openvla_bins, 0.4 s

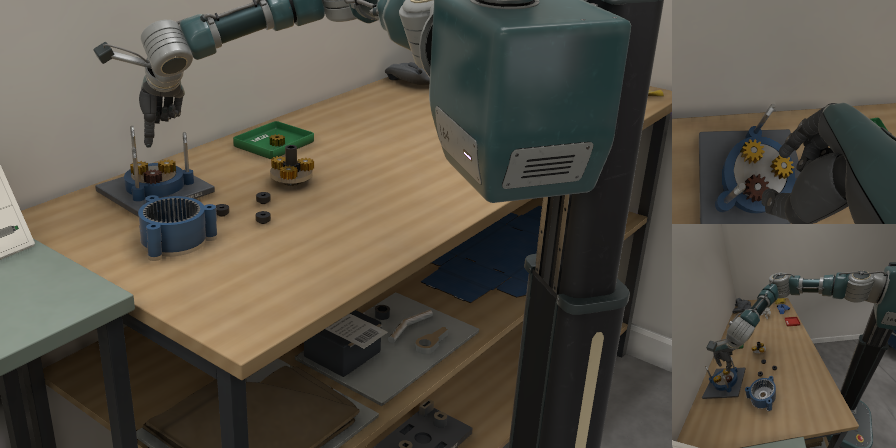R -345 -166 1640, -18 89 43, -16 -45 88, 22, tips 15 21 124, 15 73 125, 6 43 74, -10 40 66, -21 39 60. Base. Camera 731, 1 -89 -45

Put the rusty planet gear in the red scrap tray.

128 163 146 128 128 128 57 128 128 128 128 128 128 128 128 128 128 128 128 128 128 128 128 128 128
